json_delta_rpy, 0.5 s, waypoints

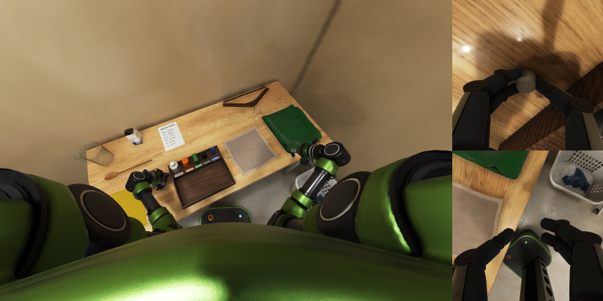R 391 -401 204, 16 -13 -98, -61 -79 0, 36, tips 0 -27 145, 12 26 146, -12 26 146. L 337 373 21, -4 3 -100, 83 -56 -5, 16, tips 0 17 144, 12 -16 146, -12 -17 146. Base. Camera 94 -3 942, 44 -2 -90, -4 -100 0

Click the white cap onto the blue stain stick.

{"right": {"position": {"x": -0.1, "y": -0.1, "z": 0.0}, "thumb": {"thumb_x": 0.0, "thumb_y": -0.5, "thumb_z": 0.0}, "index": {"index_x": 0.0, "index_y": -0.1, "index_z": 0.0}, "middle": {"middle_x": 0.0, "middle_y": 0.6, "middle_z": -0.1}}, "left": {"position": {"x": 0.0, "y": 0.5, "z": 25.5}, "grip": 0.01, "thumb": {"thumb_x": 0.0, "thumb_y": -12.0, "thumb_z": -3.9}, "index": {"index_x": 0.0, "index_y": 10.9, "index_z": -4.1}, "middle": {"middle_x": 0.0, "middle_y": 9.8, "middle_z": -3.4}}, "base": {"forward": 0.1, "left": -0.1, "turn_left": 0.0}}
